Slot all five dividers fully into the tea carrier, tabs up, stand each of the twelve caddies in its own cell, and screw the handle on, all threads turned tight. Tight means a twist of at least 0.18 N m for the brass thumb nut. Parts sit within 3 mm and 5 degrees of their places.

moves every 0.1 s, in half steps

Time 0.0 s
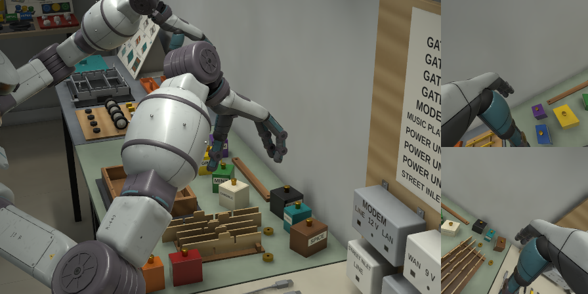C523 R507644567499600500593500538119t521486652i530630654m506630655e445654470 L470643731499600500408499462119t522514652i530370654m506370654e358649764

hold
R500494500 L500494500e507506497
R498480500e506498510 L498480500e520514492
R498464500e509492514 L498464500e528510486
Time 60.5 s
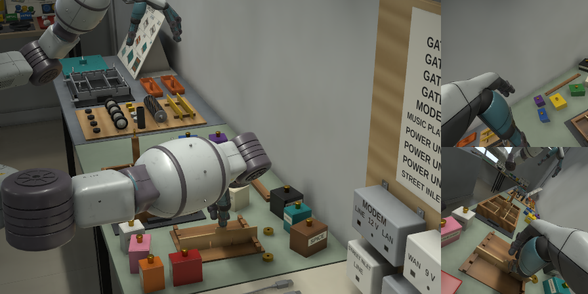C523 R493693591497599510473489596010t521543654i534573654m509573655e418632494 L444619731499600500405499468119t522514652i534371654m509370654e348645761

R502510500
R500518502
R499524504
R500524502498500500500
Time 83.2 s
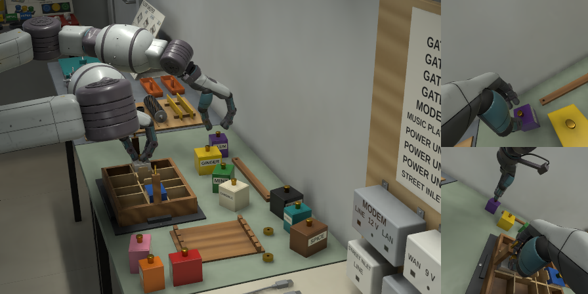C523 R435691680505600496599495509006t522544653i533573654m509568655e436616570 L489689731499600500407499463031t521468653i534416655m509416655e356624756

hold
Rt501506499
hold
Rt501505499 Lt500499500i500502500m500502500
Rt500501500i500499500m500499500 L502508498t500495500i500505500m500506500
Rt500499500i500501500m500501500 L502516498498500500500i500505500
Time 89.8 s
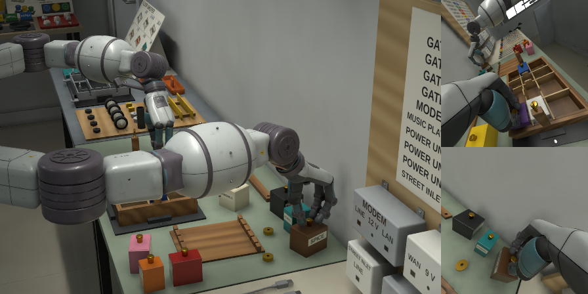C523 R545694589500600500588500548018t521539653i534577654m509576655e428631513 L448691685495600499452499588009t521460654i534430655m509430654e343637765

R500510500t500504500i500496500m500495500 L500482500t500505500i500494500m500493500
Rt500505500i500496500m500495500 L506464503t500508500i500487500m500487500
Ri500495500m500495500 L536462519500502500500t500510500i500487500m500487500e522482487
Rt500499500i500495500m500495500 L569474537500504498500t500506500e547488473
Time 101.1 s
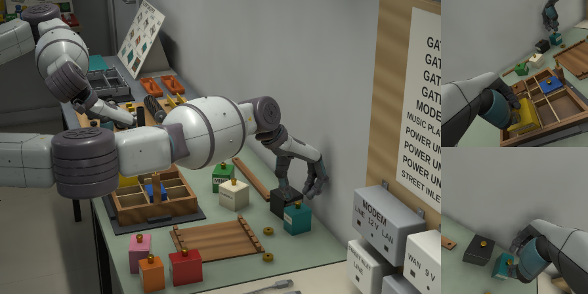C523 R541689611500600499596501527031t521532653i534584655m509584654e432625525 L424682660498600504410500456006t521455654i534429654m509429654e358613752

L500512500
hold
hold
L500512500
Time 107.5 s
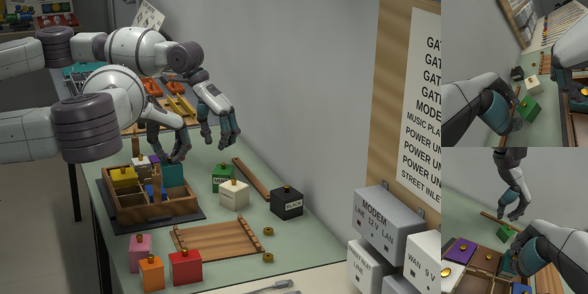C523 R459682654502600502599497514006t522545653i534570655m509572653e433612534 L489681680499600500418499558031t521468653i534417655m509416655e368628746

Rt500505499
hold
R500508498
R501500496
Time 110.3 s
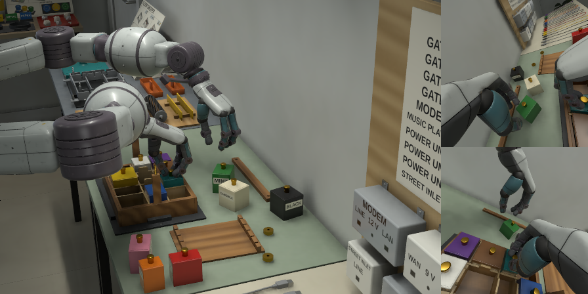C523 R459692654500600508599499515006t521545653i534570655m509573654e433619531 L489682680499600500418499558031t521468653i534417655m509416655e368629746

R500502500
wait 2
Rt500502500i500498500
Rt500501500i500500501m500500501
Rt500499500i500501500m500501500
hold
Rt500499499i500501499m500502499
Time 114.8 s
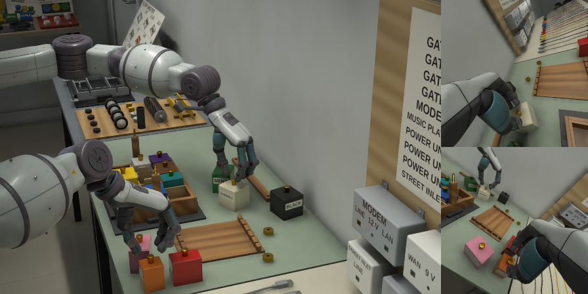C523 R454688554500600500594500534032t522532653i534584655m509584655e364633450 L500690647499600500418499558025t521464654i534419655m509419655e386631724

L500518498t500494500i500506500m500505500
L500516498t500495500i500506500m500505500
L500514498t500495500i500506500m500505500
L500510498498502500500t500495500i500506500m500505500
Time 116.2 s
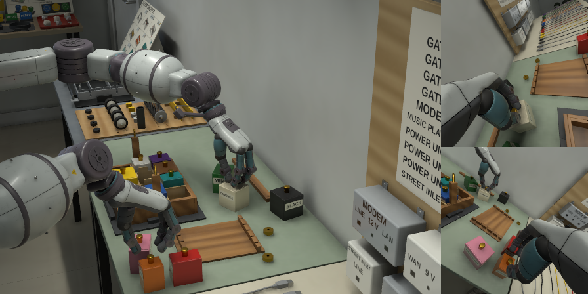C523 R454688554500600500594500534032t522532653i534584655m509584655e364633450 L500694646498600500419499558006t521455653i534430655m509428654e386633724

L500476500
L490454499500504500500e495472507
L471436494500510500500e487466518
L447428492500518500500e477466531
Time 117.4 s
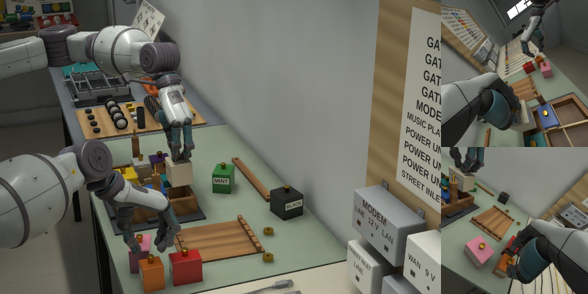C523 R454688554500600500594500534032t522532653i534584655m509584655e364634450 L463673641500600500452500588006t521455653i534430655m509428654e372626742

hold
hold
L500502500500502502500
hold
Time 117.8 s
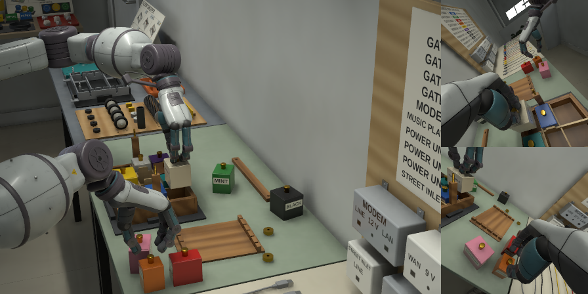C523 R454688554500600500594500534032t522532653i534584655m509584655e364634450 L463674641499600500452499588006t521455653i534430655m509428654e372627742

hold
L496508499
L494518501500500502500
L496524501
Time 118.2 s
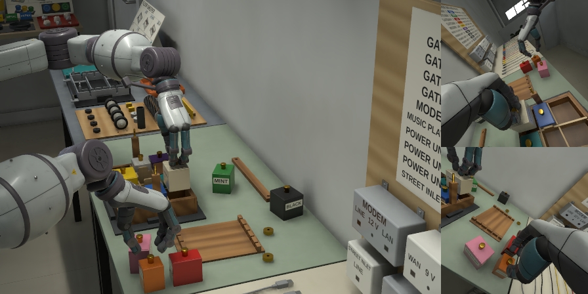C523 R454688554500600500594500534032t522532653i534584655m509584655e364634450 L462676641498600500453499588006t521455653i534430655m509428654e372629742

L500524502
L500524500
L498522500e502504498
L498518500
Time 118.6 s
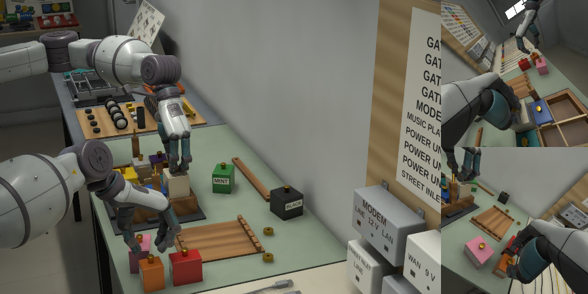C523 R454688554500600500594500534032t522532653i534584655m509584655e364634450 L462681641498600500453499588006t521455653i534430655m509428654e372631742

L500514500
hold
hold
hold
hold
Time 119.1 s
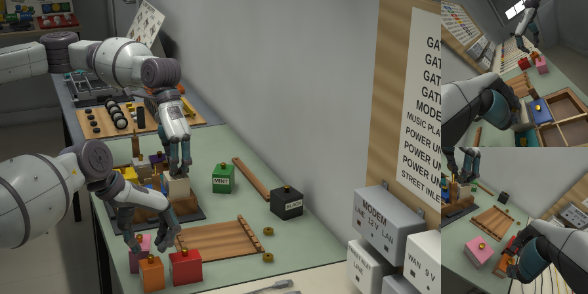C523 R454688554500600500594500534032t522532653i534584655m509584655e364634450 L462683641498600500453499588006t521455653i534430655m509428654e372632742

L500512500
L500526500
L500534500
L500534500
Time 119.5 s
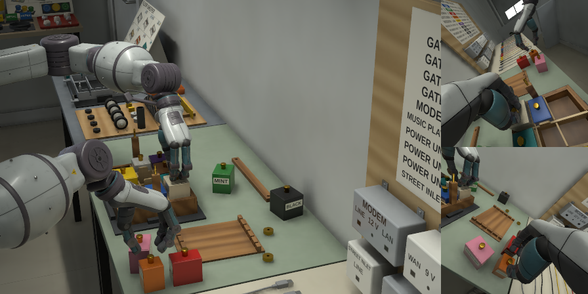C523 R454688554500600500594500534032t522532653i534584655m509584655e364634450 L462687641498600500453499588006t521455653i534430655m509428654e372634742

L500526500
L500514500
Le500494500
hold
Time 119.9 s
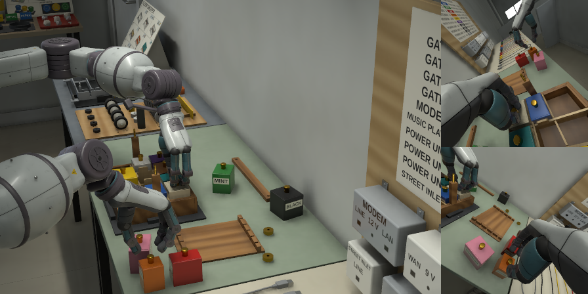C523 R454688554500600500594500534032t522532653i534584655m509584655e364634450 L462691641498600500453499588006t521455653i534430655m509428654e372636742

hold
hold
R502508500i500497500m500498500 L500504500t501496499
R502518500t499503501i500494500m500495500 Lt500499500i500501500m500501500
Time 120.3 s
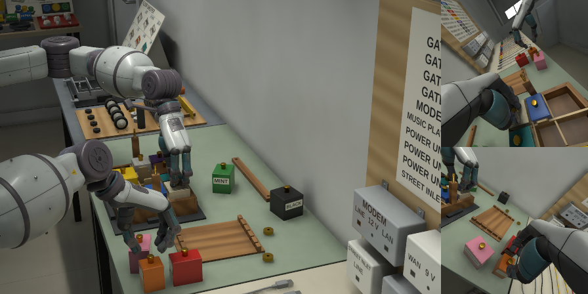C523 R454689554500600500594500534031t522532653i534584655m509584655e364633450 L462691641498600500453499588006t521455653i534430655m509428654e372635742

R502524500m500495500 Lt500501500i500499500m500499500
R502522498t500504500i500494500m500495500
R502520498t500506500i500494500m500495500 Lt500501500i500498500m500499500
R502518500t500506500i500494500m500495500 L500500500t500502500m500498500
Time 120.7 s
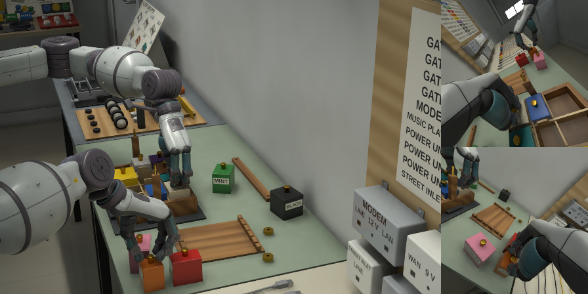C523 R454693554500600500594500534022t521535654i534577655m509578655e364634450 L462691641498600500453499588008t521456653i534429655m509427654e372636742

R502512500t500505500i500494500m500494500 L500484500t500504500i500496500m500496500
Rt500505500i500494500m500494500 L503466505500496500500t500508500i500491500m500492500
Rt500501500i500494500m500494500 L523458524500478500500t500510500i500489500m500490500
Ri500493499m500494499 L546466543500456500500e491458509
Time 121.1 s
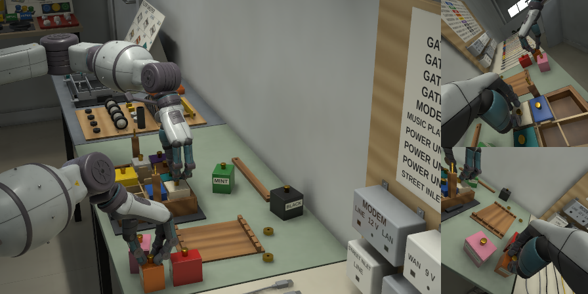C523 R455695554500600500594500534009t521540654i534570655m509570655e364634450 L464685643498600500447499585023t521463653i534421655m509419654e371632743

Rt500500499i499499499m500494499 L562482560500442498500i499495500m500497500e488454510
R500502502500500502500t500506498i499498499m500499499 L569494567500434498500
Rt501510498i499498499 L571506569500430498500
Rt501509498 L573508569502430498500
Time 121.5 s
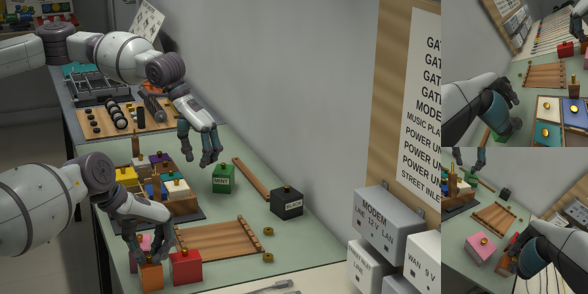C523 R454695554499600500594501534007t521540653i534568655m509568654e364634450 L476683655498600499417498556031t521467653i533416655m509416654e370625744

Rt501506499 L569516565502434498500e515480482
R500498498m500498499 L562518560502440498500e517482478
R500482498 L546520545502454498500
R500460502 L530518529503472496500
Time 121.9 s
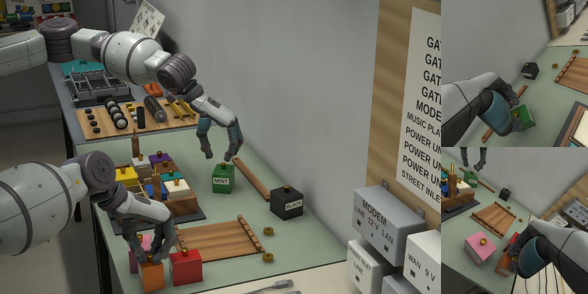C523 R455694553499600500594501534007t521542653i534569655m509569654e364633450 L492687669498600499400498509031t521467653i533416655m509416654e373622740

R499432508 L512514512502486498500
R498408514 L503504505
R491400533
R486406554t501506499i499496499
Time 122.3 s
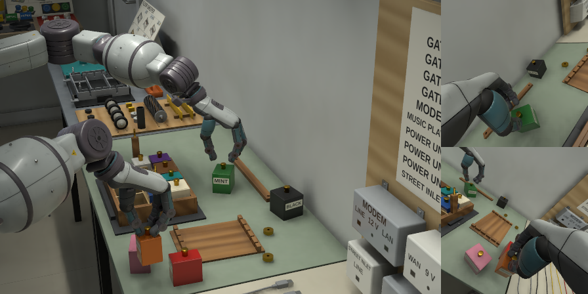C523 R454676557499600500594501534007t521542653i534569655m509569654e367631451 L493688671498600499400498503031t521467653i533416655m509416654e374623739

R479418572m499498499
R475432585t501507498e569462541
R469444597e576452548
R467454600500502500500e579450556
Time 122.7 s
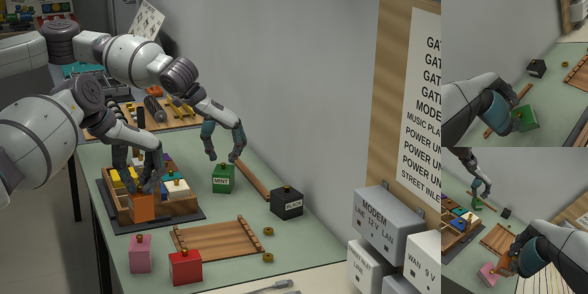C523 R448660575499600500594501534006t521543653i534569655m509569654e382623459 L493689671498600500400498503031t521467653i533416655m509416654e374623739

R466466604i499495498e581450565 L500498500
R468476606e582448575
R472484609e583448583 Le502492500
R475492612e579450591
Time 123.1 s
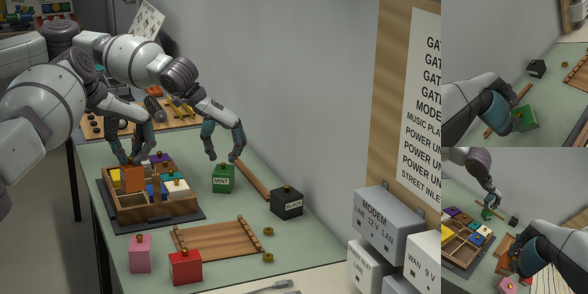C523 R442655595499600500595501533006t521543653i534568655m509569654e399612475 L493689671498600500400498503031t521467653i533416655m509416654e374623739

R479500612e576454598
R485508613500502500500e575462606
R495514613e570470612
R504522612e564482611
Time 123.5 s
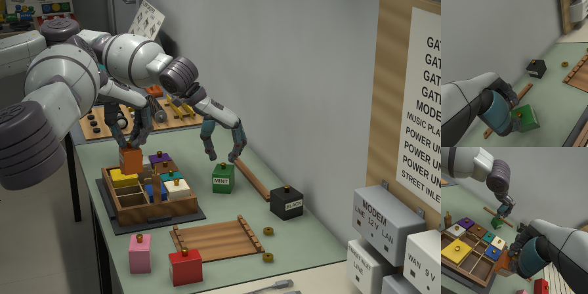C523 R438655620499600499595501532006t521543653i534568655m509569654e416603498 L493688671498600500400498503031t521467653i533416655m509416654e374622739

R515534605502500500500e555494603
R524546599e548506598
R530558581e540520585
R529566561e531530563
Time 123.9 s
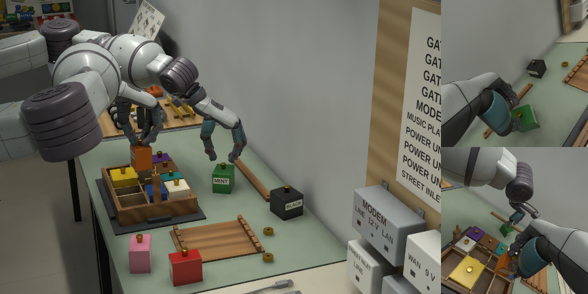C523 R443665644498600499595502531006t521543653i534568655m509569654e427603520 L493689671498600500400498503031t521467653i533416655m509416654e374622739

R521556534502500498500e519528537
R512542512e508518513
R504520501e502508502
R500504498e500506498
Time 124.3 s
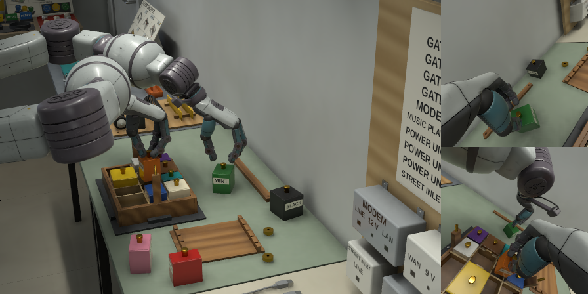C523 R446675649499600500595501531006t521543653i534568655m509569654e430607526 L493689671498600500400498503031t521467653i533416655m509416654e374622739

hold
hold
hold
hold
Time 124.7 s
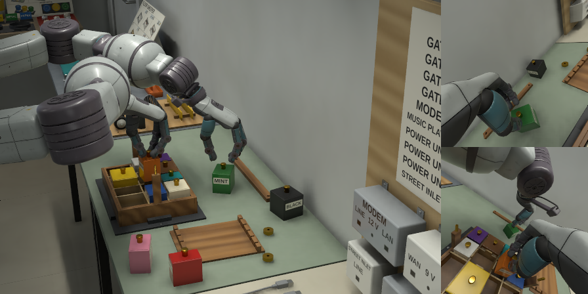C523 R446675649499600500595501531006t521543653i534568655m509569654e430608525 L493689671498600500400498503031t521467653i533416655m509416654e374622739

R500502500500506500500
R500502500500514498500
R500504500498516498500
R498506500498514498500
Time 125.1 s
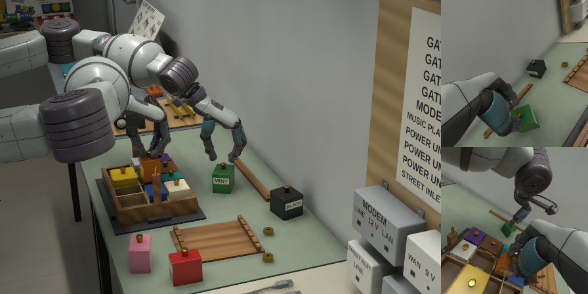C523 R446675649500600500597500524006t521543653i534568655m509569654e430607528 L493688671498600500400498503031t521467653i533416655m509416654e374622739

R498512500498510500500
R500518500
R500520500
R500518500
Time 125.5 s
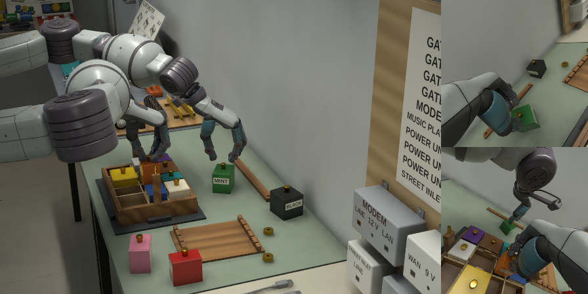C523 R446679649500600499598500519006t521543653i534568655m509569654e431609530 L493689671498600500400498503031t521467653i533416655m509416654e374622739

R500510500
Rt503506499
hold
hold
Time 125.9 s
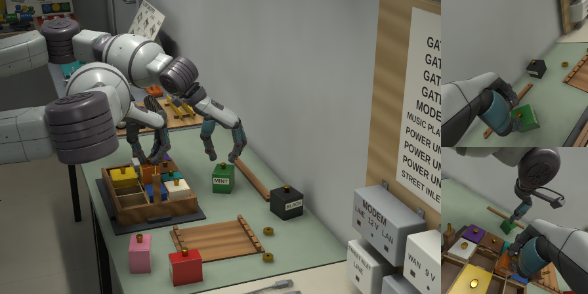C523 R446680649500600499598500519006t521542653i534568655m509568654e431610530 L493688671498600500400498503031t521467653i533416655m509416654e374622739

R500508500e500498500
R500514500e500500498
R500516500
R500514500
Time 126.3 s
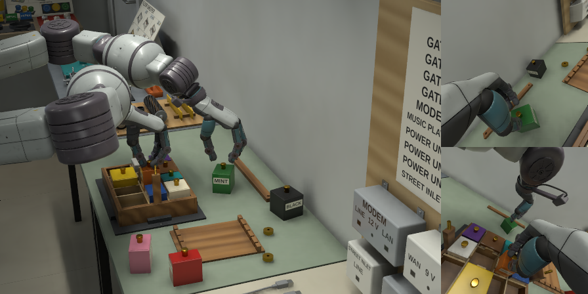C523 R446682649500600499598500519006t521542654i534568655m509568654e432610530 L493689671498600500400498503031t521467653i533416655m509416654e374623739

hold
hold
hold
R500512500
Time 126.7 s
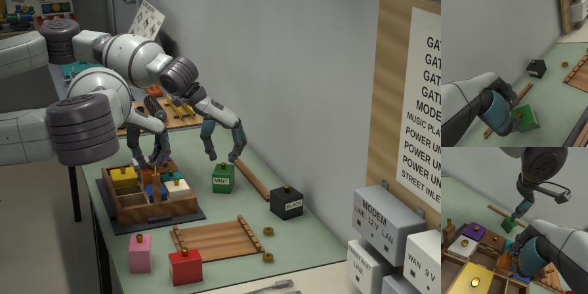C523 R446683649500600499598500519006t522542654i534568655m509568654e432611530 L493688671498600500400498503031t521467653i533416655m509416654e374623739

R500526500
R500534500
R500534500
R500524500e502506500
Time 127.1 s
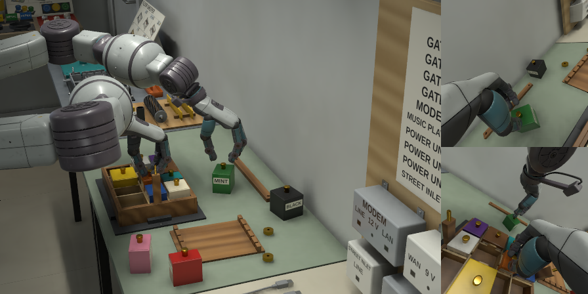C523 R446690649500600499598500520006t521542654i534568655m509568654e433615531 L493689671498600500400498503031t521467653i533416655m509416654e374623739

R500514500
hold
R500502500
Rt501506498i498494498m500499500
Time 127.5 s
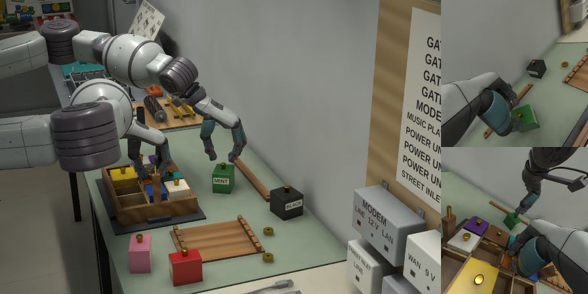C523 R446691649500600499598500520006t521542653i534568655m509568654e433615531 L493688671498600500400498503031t521467653i533416655m509416654e374623739

hold
Rt501505499i499496499 Lt501497500i500502500m500501500
Rt501502500i500499500m500500499 L500508500t501494500i500505500m500505500
Rt501500500i500501500m500501500 L500516500
Rt500499500i500501500 L500522500t500496500i500505500m500505500
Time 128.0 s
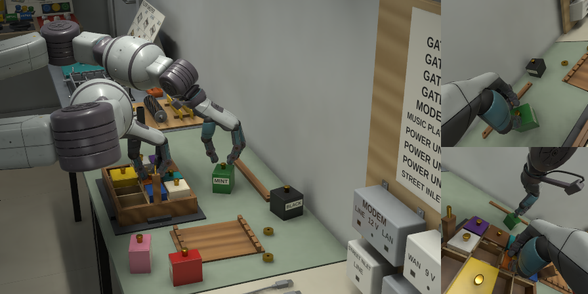C523 R446691649500600499598500519007t521542654i534569655m509569654e433615531 L493690671498600500400498503023t522463653i533420655m509420654e374624739

Ri500501500m500501500 L502522500t500496500i500505500m500505500
Rt500498500i500501500m500502500 L502520500500500498500i500505500m500505500e500504500
R500500500t501496500i500504500m500504500 L500516500t500496500i500505500m500505500
R500484500t501493500i501512500m500509500 L500508500t500496500i500505500m500505500
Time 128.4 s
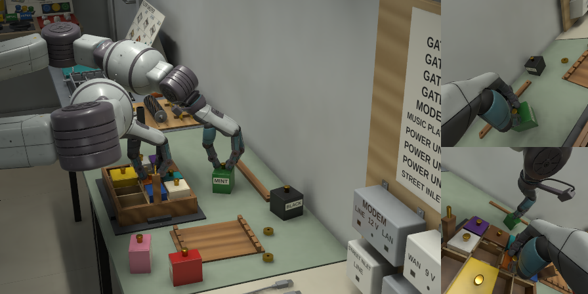C523 R446691649500600499598500519012t521539654i534572655m509572654e433615531 L493695671499600500400499503012t522458653i533426655m509426654e374625739

R498464498t500491499i500514499m500511500 Lt500496500i500506500m500505500
R488438486t500493500m500510501 L500502500t500496500i500506500m500505500
R474426472500502500500t500496500i499505500e485462467 Lt500499500i500501500m500501500
R462434444500504500500t500499500e476462446 Lt500495499i500501499m500501499
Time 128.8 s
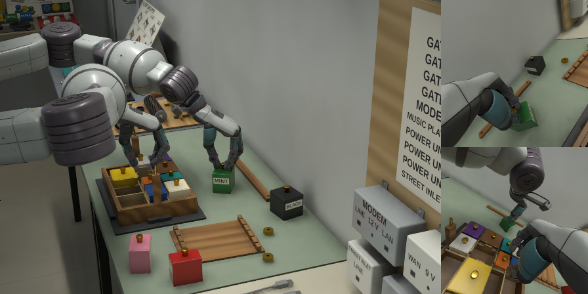C523 R443680646500600499598500519032t521531653i534584654m509583655e431609527 L493694671499600500400499503007t522457654i534430655m509429655e374625739

R458448417500506500500t500501500e467474424 Lt500494498i499502499
R465470398500506502500e458490403 Lt500493498i499504499m500504499
R480484388500508502500e451504392 Lm500505499
R497498384500508502500e444518388
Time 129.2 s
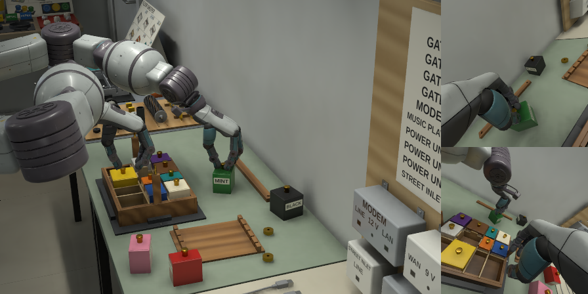C523 R436672626501600500599499514031t521532653i534584655m509583655e422607507 L493695671499600500400499503006t522456653i534430655m509429655e374625739

R509508384498508502500e438526386 L500498500
R519518384498508502500e431534391 L498482500
R525522386500508502500e425542394 L496460499
R528528391500508502500e423544404 L480430497500504500500
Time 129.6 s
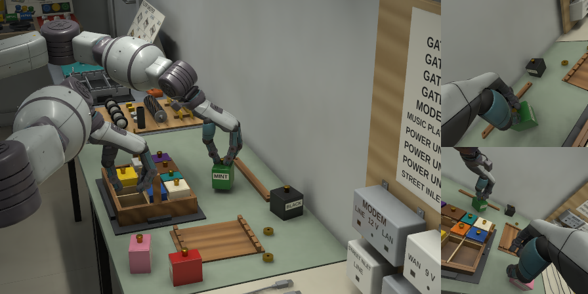C523 R440676598499600500600501508031t521532653i534584655m509583655e407614482 L493689671499600500400499503006t522456653i534430655m510430655e374623739

R530534393498508500500e422542412 L458410496500510500500
R527540403498506500500 L432412494500516500500
R523544416500506500500 L414424493500520502500
R515544444 L402438493500526502500e438472551
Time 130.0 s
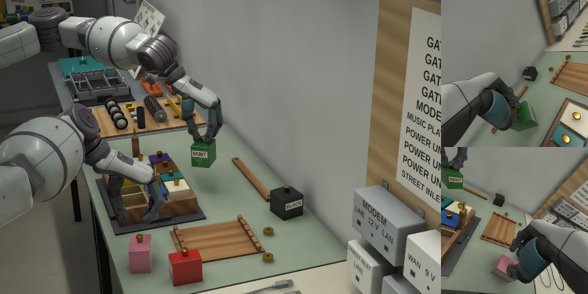C523 R446685577499600500600501503031t521532653i534584655m509583655e391624466 L477671669500600500401500516006t522456653i533430655m510430655e365615747

R506534471 L394450494500530502500e433480553
R501518490 L387460497500534502500e429492554
R500506500 L385470499497538504500e428498552
L382480503497542504500e424506551
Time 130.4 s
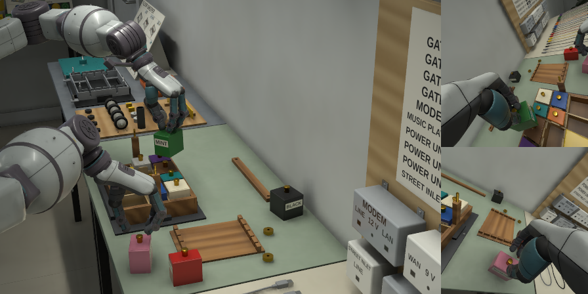C523 R446688575499600500600501503031t521532653i534584655m509583655e387626463 L456664669500600500407500538006t522456653i534430655m510430655e349612759

R500500500 L382488505499544504500e424518549
L383500511499550504500e422524547
L386512517499556504500
L401530526499558504500
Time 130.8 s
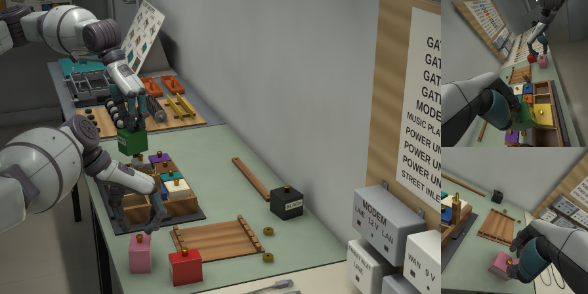C523 R446688575499600500600501503031t521532653i534584655m509583655e387626463 L430663671500600501427500569006t522456653i534430655m510430655e332617769

L423546531499556504500
L456548524499540504500
L484540514497522504500
L495524505499510504500
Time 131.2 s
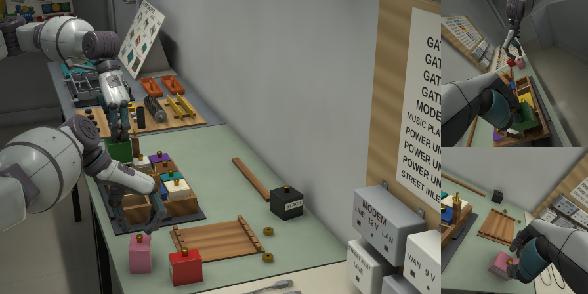C523 R446688575499600500600501503031t521532653i534584655m509583655e387626463 L419673676500600500452500588006t522456653i534430655m510430655e325626773

hold
L500500500
hold
L500502500
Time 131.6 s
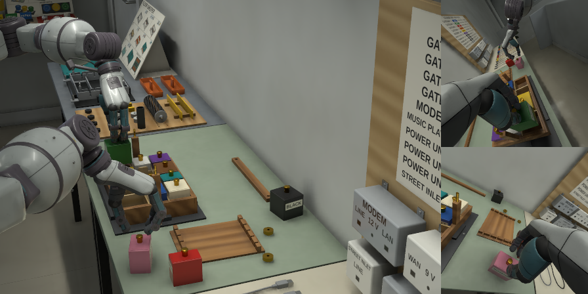C523 R446688575499600500600501503031t521532653i534584655m509583655e387626463 L419674676499600500452499588006t522456653i534430655m510430655e325627773

L498510500500502498500e496494501
L496518497e496500501
L496522499502502498500
L498524500
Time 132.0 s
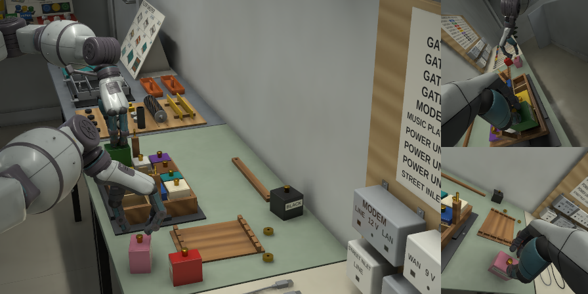C523 R446688575499600500600501503031t521532653i534584655m509583655e387626463 L419678676500600501454499589006t522456653i534430655m510430655e325627773

L498524500
L500522500t501494499m499504498
L500518500
L500516500
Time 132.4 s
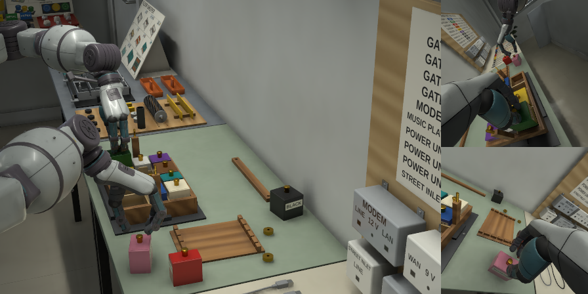C523 R446688575499600500600501503031t521532653i534584655m509583655e387626463 L419682676500600501454499589006t522457654i533430655m509430655e325629773

hold
L500502500
hold
hold
L500512500
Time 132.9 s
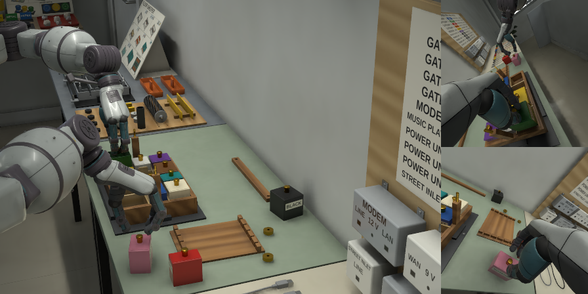C523 R446688575499600500600501503031t521532653i534584655m509583655e387626463 L419683676500600501454499589006t522456654i533430655m509430655e324630774

L500526500
L500534500
L500532500e498508502
L500524500e500504500
